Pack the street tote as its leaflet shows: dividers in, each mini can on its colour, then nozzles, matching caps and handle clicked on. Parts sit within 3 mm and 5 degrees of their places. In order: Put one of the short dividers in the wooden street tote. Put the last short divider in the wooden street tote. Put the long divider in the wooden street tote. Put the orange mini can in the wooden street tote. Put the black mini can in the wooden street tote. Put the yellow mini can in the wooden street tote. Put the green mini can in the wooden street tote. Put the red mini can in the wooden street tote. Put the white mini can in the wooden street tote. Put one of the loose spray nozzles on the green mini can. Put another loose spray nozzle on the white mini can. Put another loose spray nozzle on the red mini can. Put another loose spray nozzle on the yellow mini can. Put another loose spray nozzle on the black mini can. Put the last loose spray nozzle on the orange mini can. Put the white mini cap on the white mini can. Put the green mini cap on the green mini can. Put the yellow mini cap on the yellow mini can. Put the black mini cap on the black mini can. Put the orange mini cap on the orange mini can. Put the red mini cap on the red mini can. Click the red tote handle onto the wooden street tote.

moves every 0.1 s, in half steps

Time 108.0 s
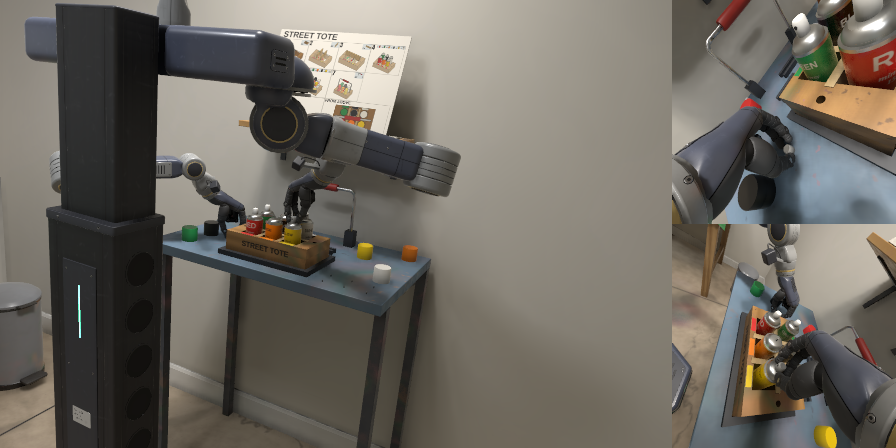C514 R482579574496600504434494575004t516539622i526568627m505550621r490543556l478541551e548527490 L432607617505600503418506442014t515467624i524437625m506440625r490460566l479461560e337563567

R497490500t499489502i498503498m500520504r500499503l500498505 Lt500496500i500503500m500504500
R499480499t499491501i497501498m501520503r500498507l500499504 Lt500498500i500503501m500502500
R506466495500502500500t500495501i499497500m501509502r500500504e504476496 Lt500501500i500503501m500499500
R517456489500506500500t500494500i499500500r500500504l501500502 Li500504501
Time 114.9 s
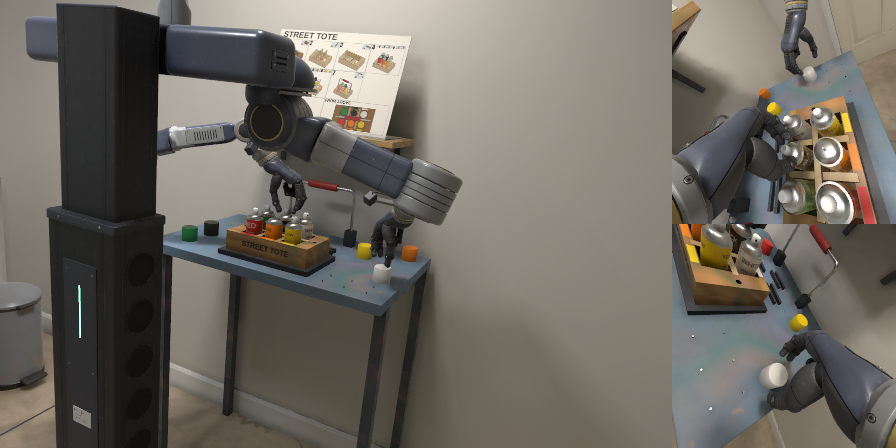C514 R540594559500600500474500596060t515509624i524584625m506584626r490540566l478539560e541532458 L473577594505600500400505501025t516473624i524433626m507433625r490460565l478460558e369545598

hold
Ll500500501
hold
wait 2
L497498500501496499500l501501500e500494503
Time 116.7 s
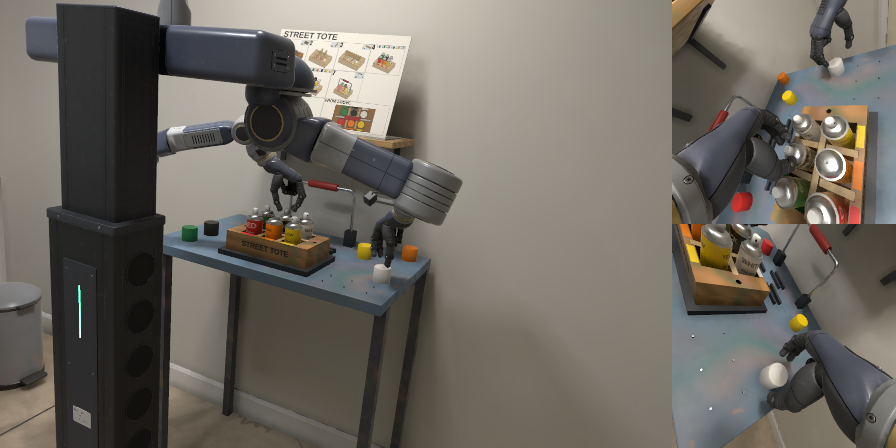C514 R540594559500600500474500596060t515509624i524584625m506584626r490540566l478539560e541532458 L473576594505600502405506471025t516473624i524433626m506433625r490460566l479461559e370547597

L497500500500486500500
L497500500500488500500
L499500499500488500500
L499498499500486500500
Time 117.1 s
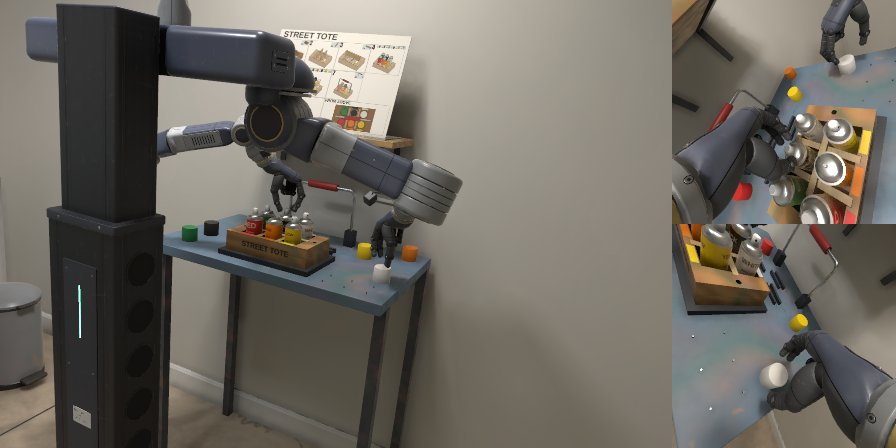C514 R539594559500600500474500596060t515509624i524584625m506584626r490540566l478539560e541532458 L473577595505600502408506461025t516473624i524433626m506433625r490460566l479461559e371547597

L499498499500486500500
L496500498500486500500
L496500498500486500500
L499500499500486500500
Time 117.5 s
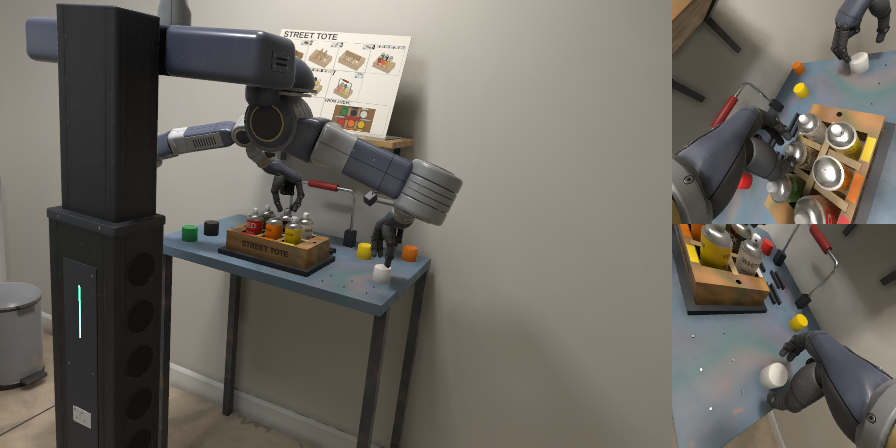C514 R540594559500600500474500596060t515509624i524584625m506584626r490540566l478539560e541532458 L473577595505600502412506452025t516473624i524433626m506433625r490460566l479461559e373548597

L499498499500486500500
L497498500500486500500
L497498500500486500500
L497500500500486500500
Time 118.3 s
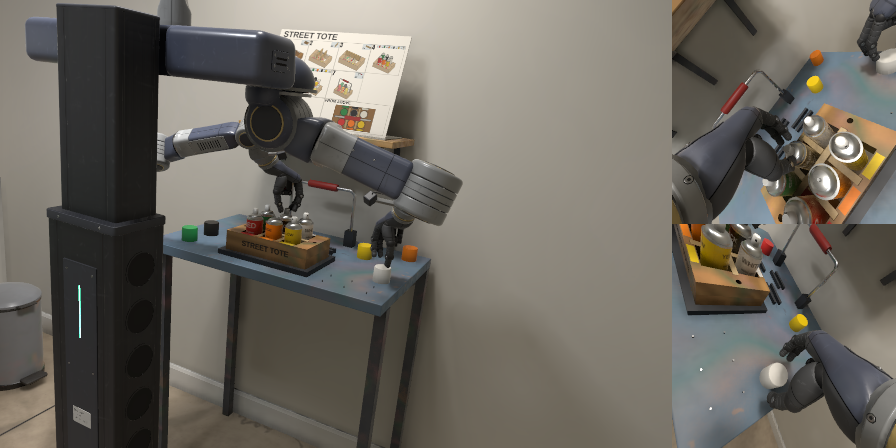C514 R540594559500600500474500596060t515509624i524584625m506584626r490540566l478539560e541532458 L473577595504600503426505433025t516473624i524433626m506433625r490460566l479461559e378549597

L497500500501488499500
L497500500
hold
hold
Lt499496500i500506500m500505500
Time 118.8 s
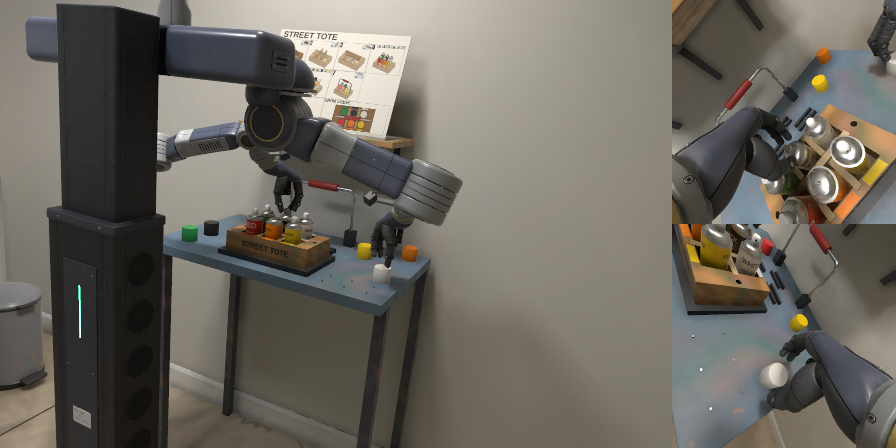C514 R540594559500600500474500596060t515509624i524584625m506584626r490540566l478539560e541532458 L473577595504600504429506430025t516473624i524433626m506433625r490460566l479461559e380549597

hold
Lt500496500i500506500m500505500
Lt500497500i500506500m500505500
Lt500497500i500506500m500505500
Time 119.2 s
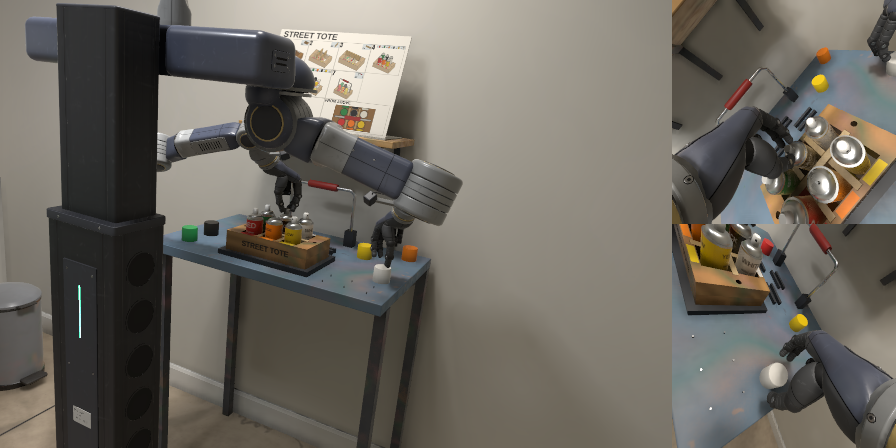C514 R540595559500600500474500596060t515509624i524584625m506584626r490540566l478539560e541532458 L473577595504600504429506430014t515468624i524440626m506439625r490460566l479461559e380549597

Lt500497500i500506499m500505500
Lt500496500i500502499m500505500
Lt501500500i499502500m500501500
Lt501490497i498506498m499504498r500500499
Lt502482493i498511496m499508495r500500497l500500498
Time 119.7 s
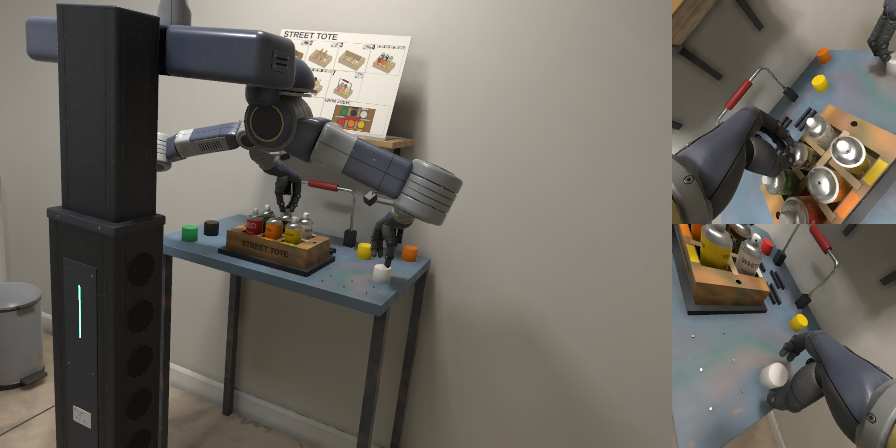C514 R540594559500600500474500596060t515509624i524584625m506584626r490540566l478539560e541532458 L473577595504600504429506430009t515467624i524443626m506443626r490460566l479461559e380549597

Li498510496l501500497
Lt502482494i498511496r500500497
Lm500507497r500500497l501499497
Lt502482494r500500497
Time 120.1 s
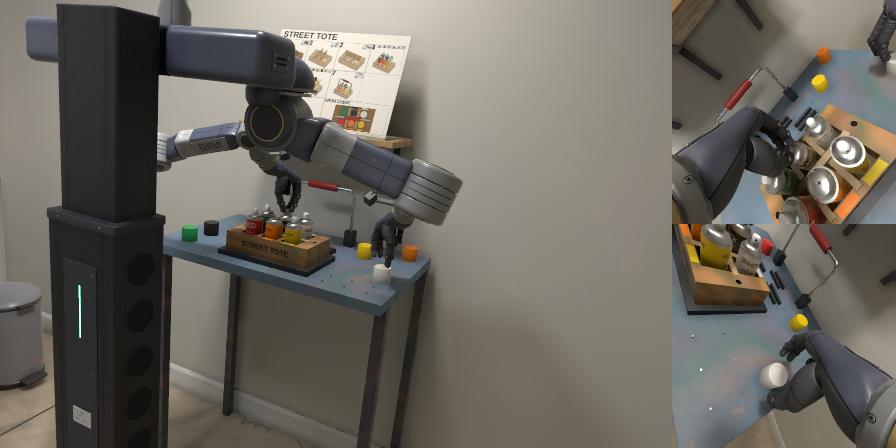C514 R540595559500600500474500596060t515509624i524584625m506584626r490540566l478539560e541532458 L473577595504600504429506430006t515465624i525444626m506444624r490460562l480461556e380549597

Li497512496m500508497r500500497l500500498
Lt502481493i497512495m499508496r500500497l500500498
Lm499509496l500500498
Lt503480493r499499498l500499498
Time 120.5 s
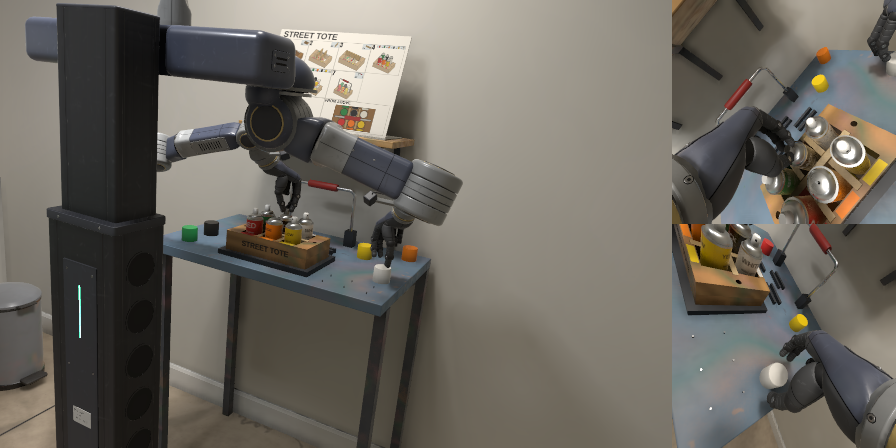C514 R540594559500600500474500596060t515509624i524584625m506584626r490540566l478539560e541532458 L473577595504600504429506430005t514465624i525445626m506445625r491460558l479460553e380549597

Lt503479492i496512495
Ll500499499
L499502499500508500500t504478492r500499499l500499499
L496506498500524500500m500509495
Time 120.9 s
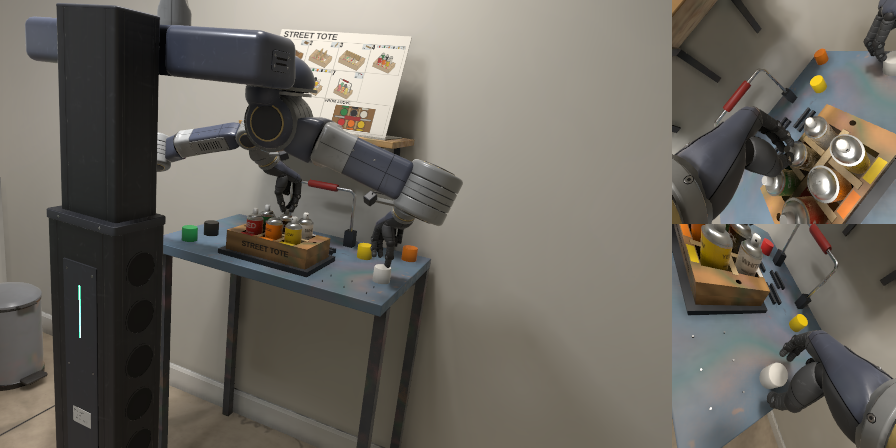C514 R540594559500600500474500596060t515509624i524584625m506584626r490540566l478539560e541532458 L473577595504600504426506433006t514465624i524445626m506445625r490459557l478459552e379549597

L496510498499534501500t504476490i497514494m500510495r500499499l500499499
L496512498499538501500r500499499
L494514497499540501500e466492502
L494516497500540500500r500499499e469490502
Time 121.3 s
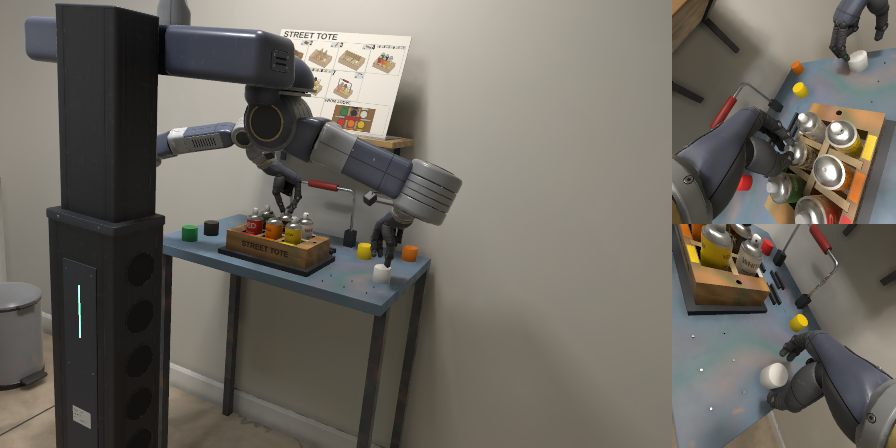C514 R539594559500600500474500596060t515509624i524584625m506584626r490540566l478539560e541532458 L473578595505600503410506457005t515464624i525444626m506445625r490458556l478458551e372547597

L496516498500540500500
L496516498499538501500
L496516498497538503500
L496516498499540501500
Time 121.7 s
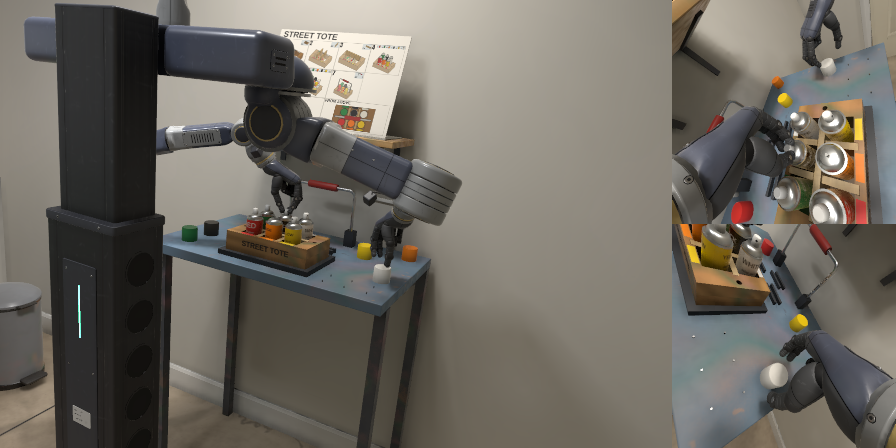C514 R539594559500600500474500596060t515509624i524584625m506584626r490540566l478539560e541532458 L473578595506600501401506485005t517464623i525444626m506445624r490457556l478458551e368545598

L496516498499532501500t500478491i496516493m499509496
hold
hold
hold
L497510497t498483494i496511496m500506497
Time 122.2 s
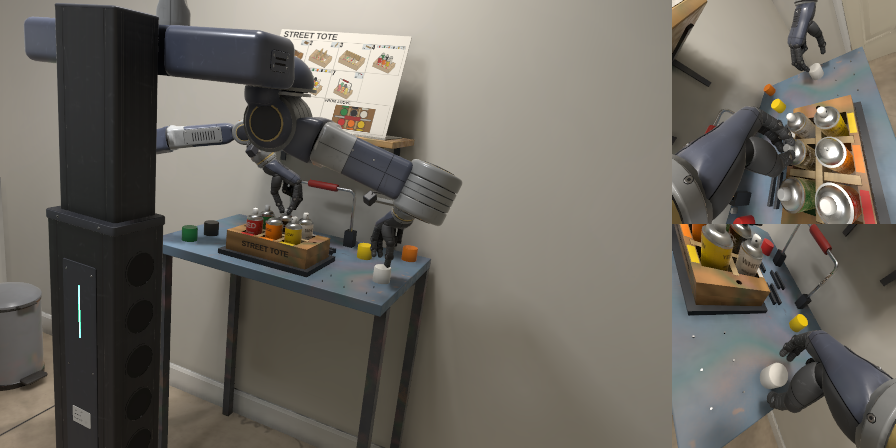C514 R539594559500600500474500596060t515509624i524584625m506584626r490540566l478539560e541532458 L473578595506600501400506494003t518464623i526445625m505446624r490457556l478458551e367544598

L497506497t499494498i498504499m500502499
L499504499t500501500i500499500m500499500
L499502499t500502500i500498500m500498500
L499500499t500503500i500497499m500496500
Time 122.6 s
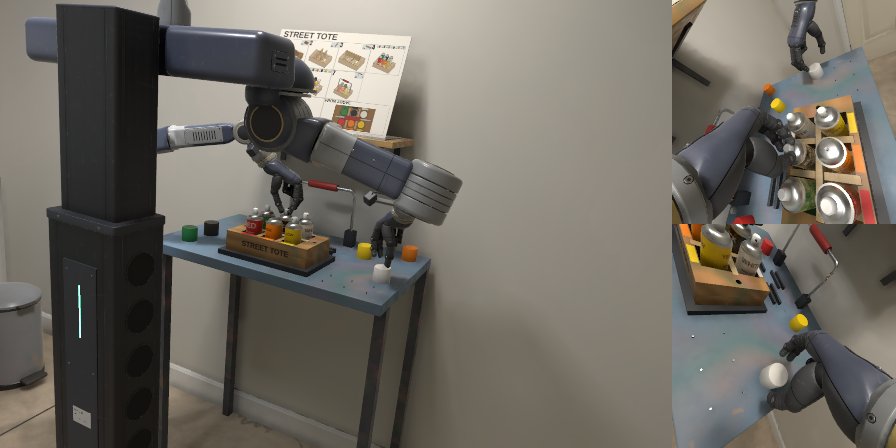C514 R540595559500600500474500596060t515509624i524584625m506584626r490540566l478539560e541532458 L473578595506600500400506495008t518466623i526442626m505445624r490457556l478458551e368544598

L500496497t500504500i500496500m500495501
L500488497t499509500i500490499m501489501r500501504l500502504
L499480499t498507501i499491500l500501503
L496464501t498503501i498495500r500502507l501502506e504476510
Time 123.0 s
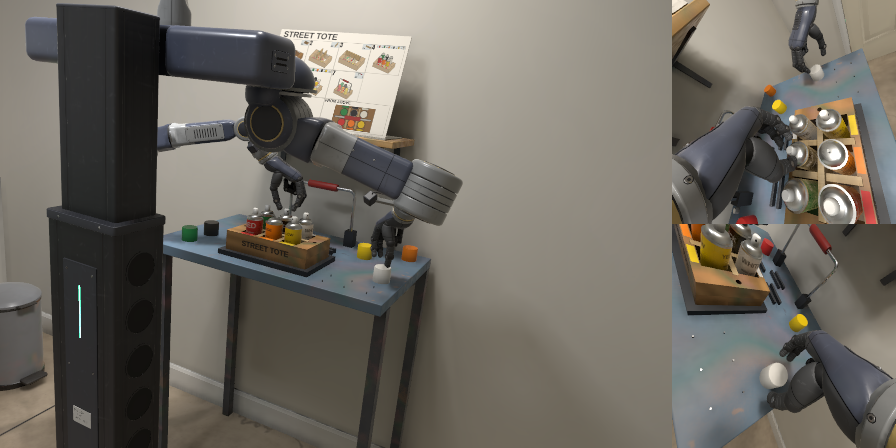C514 R540594559500600500474500596060t515509624i524584625m506584626r490540566l478539560e541532458 L473575595505600500400505495025t516474624i525433625m505434625r490458559l478460554e368543599

L491454508r500501504l501500503e497472511
L475472537501498499500m501500500l500500503e480484502
L458500567501496499500r500500502l500500502
L449516580503496497500
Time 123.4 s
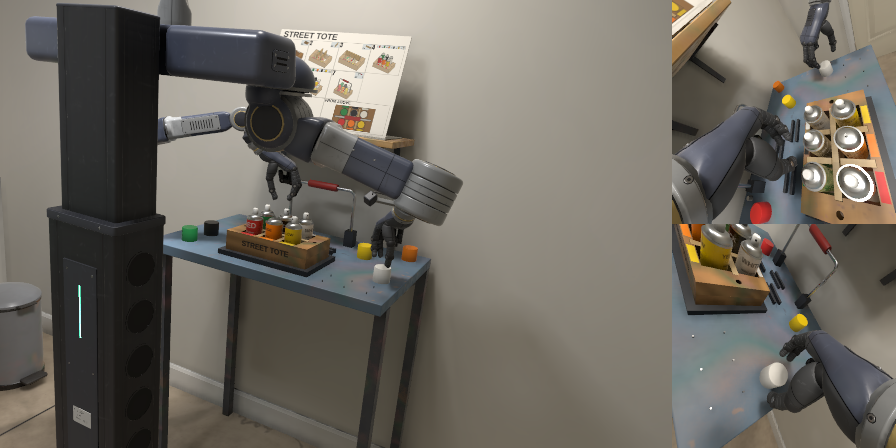C514 R540594559500600500474500596060t515509624i524584625m506584626r490540566l478539560e541532458 L467571606506600501400506493025t516473625i524433625m506433625r490459563l478460558e364539599

L448526582504496499500r500500502
L448530582504494499500r500500502l500500501e465512483
L449530583503494497500e469510485
L449530583503496497500
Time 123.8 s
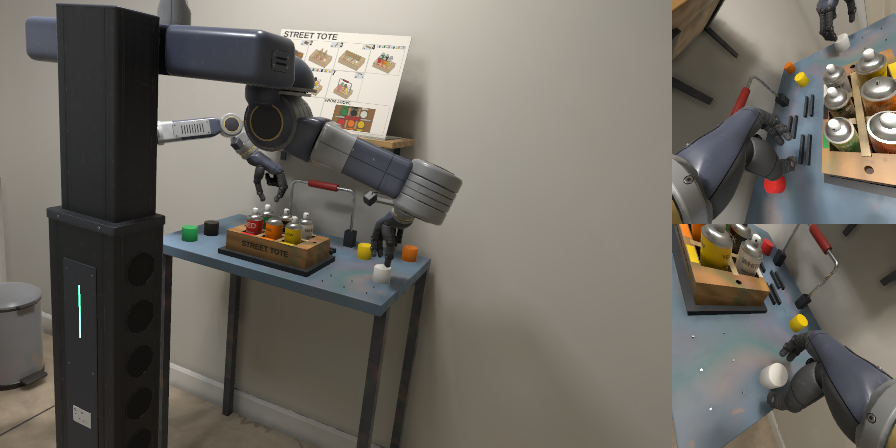C514 R539594559500600500474500596060t515509624i524584625m506584626r490540566l478539560e541532458 L456578624508600504401508489025t516473625i524433625m506433625r490459566l478460559e356543595

L448530582504496499500
L448530582504494499500l501501501
L449528583
L451528582503496497500e503502500
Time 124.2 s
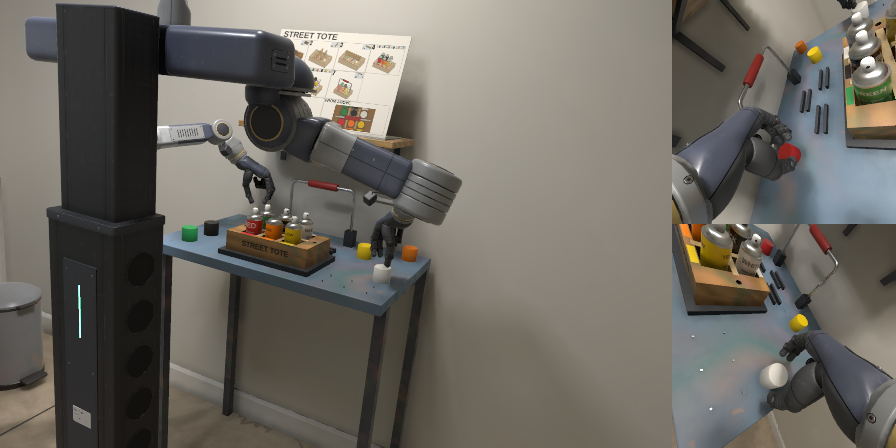C514 R539594559500600500474500596060t515509624i524584625m506584626r490540566l478539560e541532458 L445584643509599506401509486025t516473625i524433625m506433625r490459566l479461560e354546593

L456530582506492497500e508500503
L477532584509488497500e522504506
L506534579511484495500e538508511
L545530559514478492500e546510511
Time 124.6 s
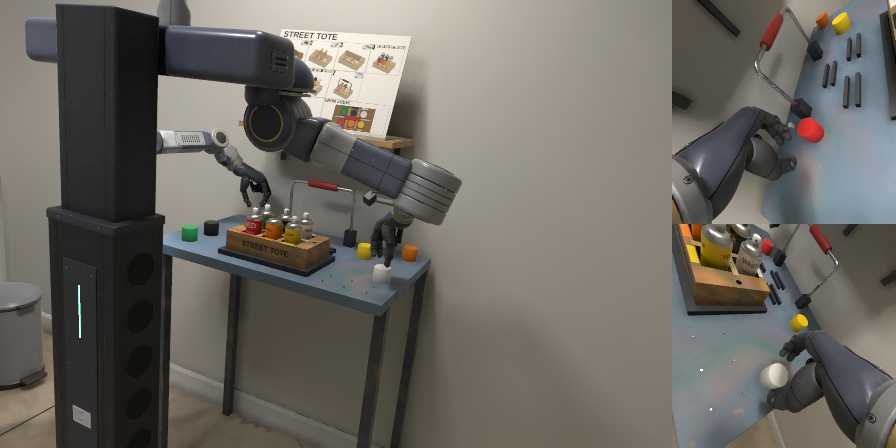C514 R539594559500600500474500596060t515509624i524584625m506584626r490540566l478539560e541532458 L443592662511598513404514477025t515473625i524433625m506433625r490459566l479461560e358546594

L577524538516474491500e552510509
L593520523516474491500e556508507
L592516513516476491500e558506509
L572514507513482493500
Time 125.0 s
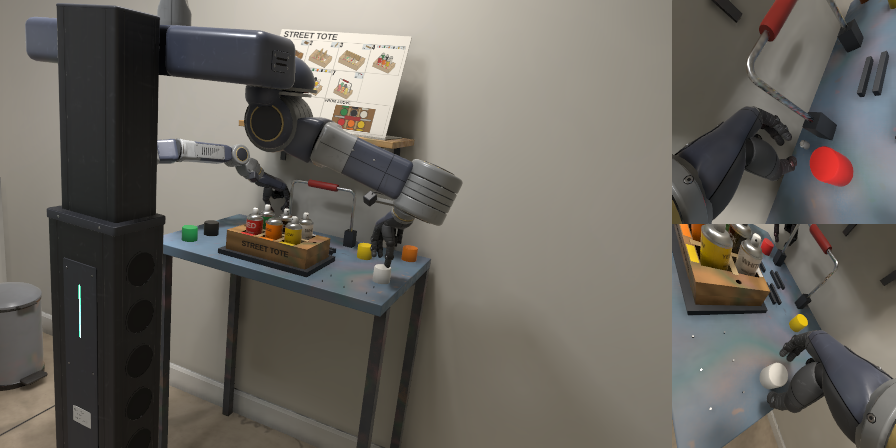C514 R539595559500600500474500596060t515509624i524584625m506584626r490540566l478539560e541532458 L462597667513596526410523462025t515473625i524433625m506433625r490459566l479461560e370548596

L548514502509490495500
L523508498504494496500
L506500497503498497500
hold
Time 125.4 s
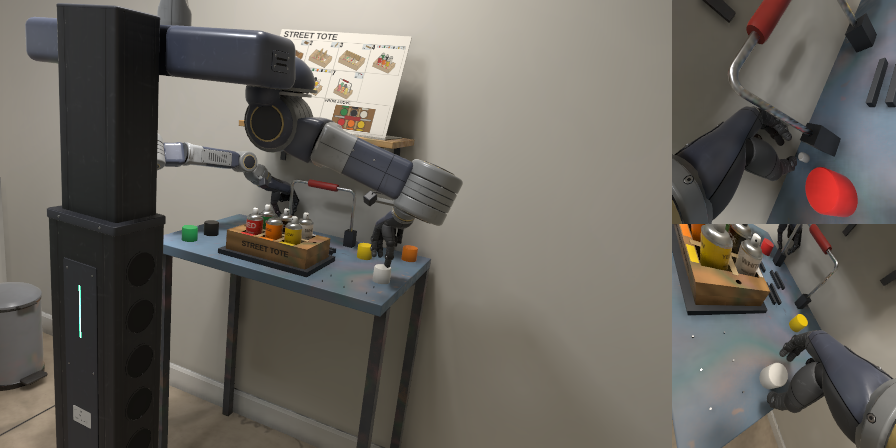C514 R539594559500600500474500596060t515509624i524584625m506584626r490540566l478539560e541532458 L466598668514594529412526459025t515473625i524433625m506433625r490459566l479461560e374549597

hold
hold
L499520499
L497540497t500495500i500504500m500503501
L497542497i500505500m500504501
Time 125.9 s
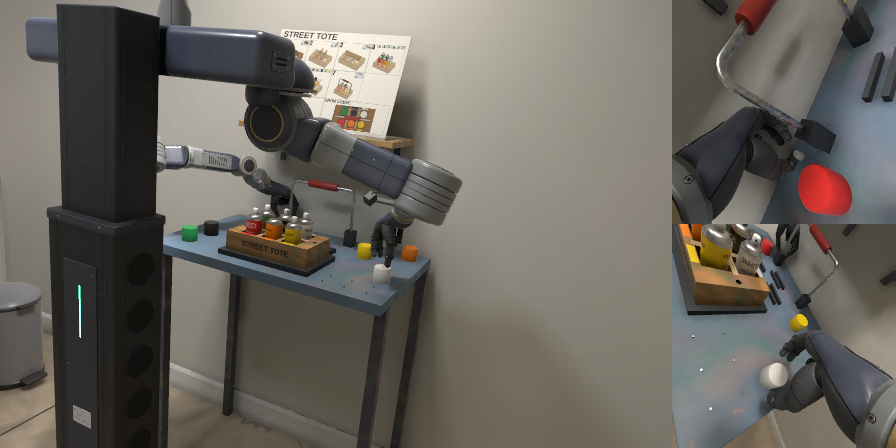C514 R539594559500600500474500596060t515509624i524584625m506584626r490540566l478539560e541532458 L466603668515594529412526459023t516472625i524434625m506434625r490459566l479461560e375551595

L497532500t499495500i500505500m500505500
L497520497500498500500t499495500i500505500m500506500
Lt500495500i500505500m500506500
Lt501496500i500505500m500505500
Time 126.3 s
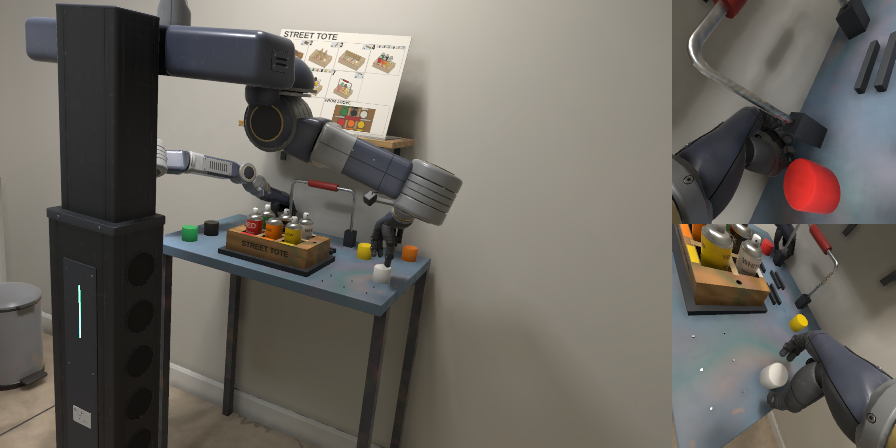C514 R539594559500600500474500596060t515509624i524584625m506584626r490540566l478539560e541532458 L466607668514594530413526459011t514466625i524441626m507440626r490459566l479461560e376553594

Lt501501500i500506500m500500499
Lt501496498i499502499m500504498
Lt502489496i498504498m499506497r500500498l500499498
Lt502482494i498506497m499509496r500500497l501500497
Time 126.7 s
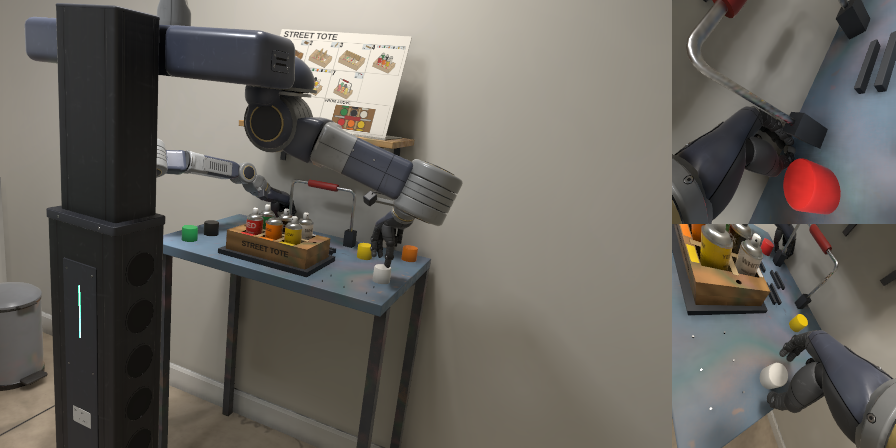C514 R539595559500600500474500596060t515509624i524584625m506584626r490540566l478539560e541532458 L466607668514594530413526459009t514465624i524443625m506441625r490459565l479461559e377553594

L496498498t502482494i498507497m499509496l501500497
L489478497500498500500i499508497r500500497l501500497
L476456498500494500500t502487496i499507498m500508497r500500497e469482507
L453436497500488500500t501489497i499505498m500507498l500500498
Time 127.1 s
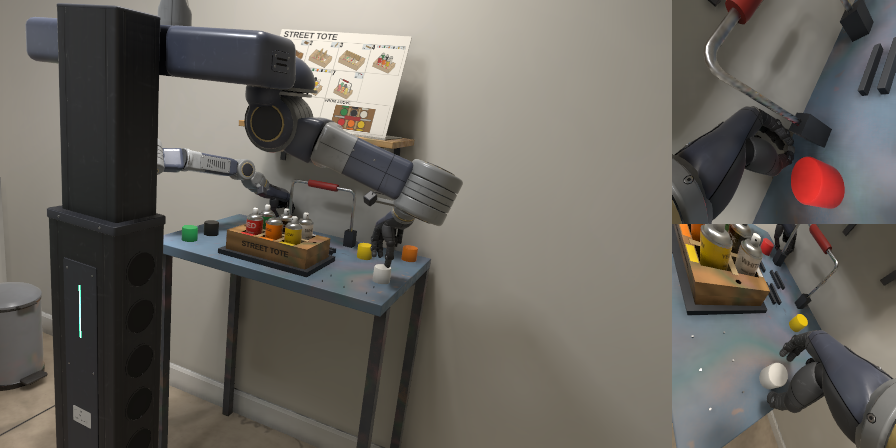C514 R540595559500600500474500596060t515509624i524584625m506584626r490540566l478539560e541532458 L464603668513594530414526457007t515464624i524443625m506441625r490460562l479461556e373551595

L435424492500484500500r500500497l500500498
L428420491500482500500t501487496l500500498
L428420488500482500500t501485495i499506498m500507497r500499497l500499498
L437422471500482500500t501484494i499507498m500508496l500499498
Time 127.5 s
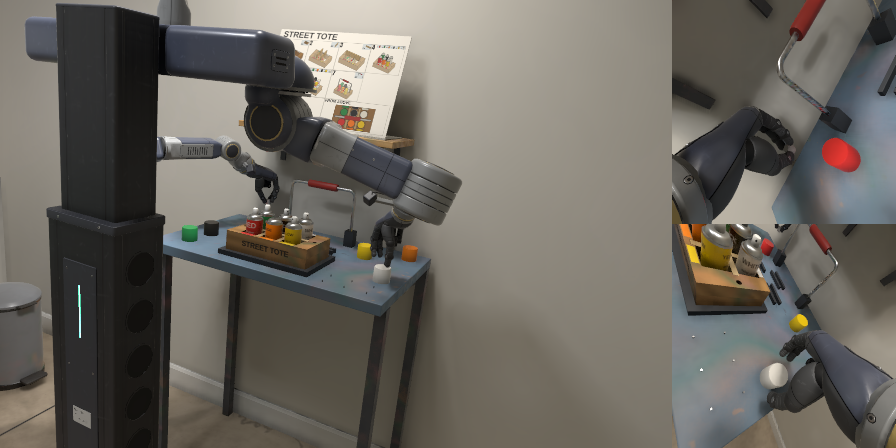C514 R539594559500600500474500596060t515509624i524584625m506584626r490540566l478539560e541532458 L449586666510594532420526446007t515464624i524443625m506442626r491460559l479460553e358549593

L451426450499482501500t501483494
L474442426499484501500r499499499l500499499e468504483
L500462407499488501500i498507497r499499499l500499499e483512485
L519480397e502520487
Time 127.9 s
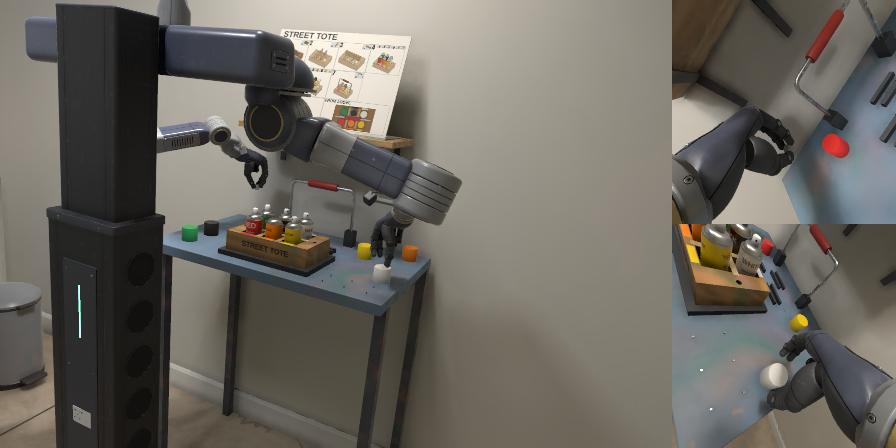C514 R539594559500600500474500596060t515509624i524584625m506584626r490540566l478539560e541532458 L443573651506594533427526437007t515464624i524443625m506442626r490458557l479459552e351551589

L530490395499496501500e515524489
L536494395r500499499e523522495
L536496395500498500500e531520498
L534496396500498500500e537520501
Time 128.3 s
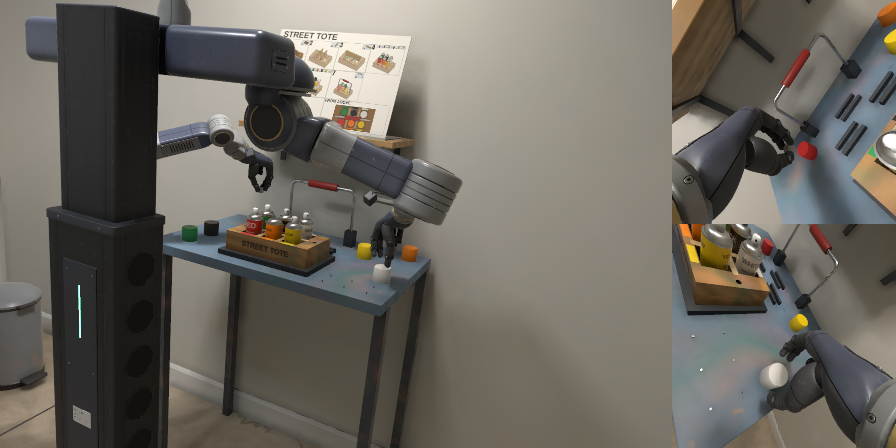C514 R539594559500600500474500596060t515509624i524584625m506584626r490540566l478539560e541532458 L449572631505594533428526435007t514464624i524443625m506442626r490458556l478459551e355556587

L534496396499498501500e547516506
L534496396499496501500e555514509
L533496398e563512509
L533496398500498500500e572510509
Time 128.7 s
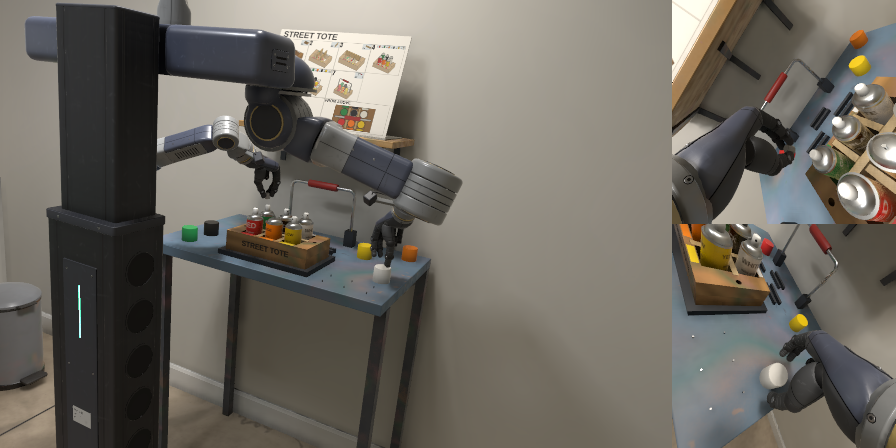C514 R539595559500600500474500596060t515509624i524584625m506584626r490540566l478539560e541532458 L458571606504594533430526433007t514464624i524443625m506442626r490457556l478459551e366560588

L534494399500498500500e582506505
L533496401499498501500e589504501
L528500408499496501500e586504496
L519516436500498500500e553510489
